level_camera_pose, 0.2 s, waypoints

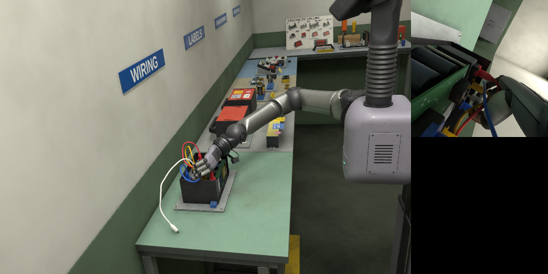R -109 564 1000, -90 44 1, -4 -7 -100, 2, tips 14 28 90, 17 46 92, 6 38 53, -9 36 47. Base. Camera 1523, -5 40 91, 99 12 0
R473641500410544501496493400002t500500500i500500500m500500500r500500500 B500500500

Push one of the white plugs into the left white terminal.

R473642500410544501496493400000t503520489i503482487r500498501 B501500500
